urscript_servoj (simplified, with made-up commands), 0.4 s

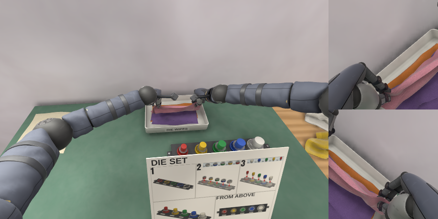R joints 89 35 -120 82 48 -28 70, 666 -167 101, 9 8 -99, 97 22 11, 0, tips 15 45 122, 23 55 125, 4 54 125, -13 48 122, -28 50 110. L joints 62 19 -77 78 27 -62 64, 661 31 104, 11 -6 -99, -99 6 -11, 0, tips 15 -40 125, 23 -52 126, 8 -51 126, -13 -47 121, -27 -49 109. Torso joints 801. Base. Head 0 48. Camera 129 0 661, 67 0 -74, 0 -100 0
right: servoj([1.5572, 0.6106, -2.0976, 1.4333, 0.8294, -0.4885, 1.2254])
right: rq_move(255)
right: set_thumb([0.015, 0.045, 0.122])
right: set_index([0.023, 0.055, 0.125])
right: set_middle([0.004, 0.054, 0.125])
right: set_ring([-0.013, 0.048, 0.122])
right: set_little([-0.028, 0.050, 0.110])
left: servoj([1.0776, 0.3300, -1.3369, 1.3698, 0.4663, -1.0794, 1.1194])
left: rq_move(255)
left: set_thumb([0.015, -0.040, 0.125])
left: set_index([0.023, -0.052, 0.126])
left: set_middle([0.008, -0.051, 0.126])
left: set_ring([-0.013, -0.047, 0.121])
left: set_little([-0.027, -0.049, 0.109])
set_torso([0.801])
set_base([0.000, 0.000, 0.0000])
set_head([-0.0002, 0.8391])

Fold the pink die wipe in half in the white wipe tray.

right: servoj([1.5472, 0.6219, -2.0926, 1.4471, 0.8021, -0.4939, 1.2418])
right: set_thumb([0.020, 0.075, 0.104])
right: set_index([0.019, 0.034, 0.115])
right: set_middle([0.005, 0.043, 0.120])
left: servoj([1.0640, 0.3381, -1.3406, 1.3875, 0.4516, -1.0819, 1.1325])
left: set_thumb([0.021, -0.080, 0.102])
left: set_index([0.018, -0.029, 0.115])
left: set_middle([0.005, -0.039, 0.120])
left: set_ring([-0.013, -0.047, 0.122])
set_base([0.000, 0.000, -0.0003])
